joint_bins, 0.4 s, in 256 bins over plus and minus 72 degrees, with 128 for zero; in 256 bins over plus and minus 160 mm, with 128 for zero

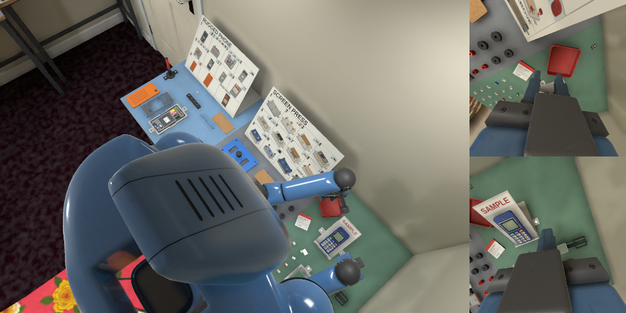R joints 13 -13 133 0 -94 -1, 445 -293 149, 41 -9 -91, -20 -98 1, 0. L joints -30 30 80 -1 -109 85, 561 -50 138, -1 0 -100, 81 -58 -1, 30. Torso joints 748. Base. Camera 33 -111 1407, 25 32 -92, 79 -61 0

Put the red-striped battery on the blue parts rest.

128 129 128 128 127 128 1 128 129 128 128 128 128 81 98 128 128 128
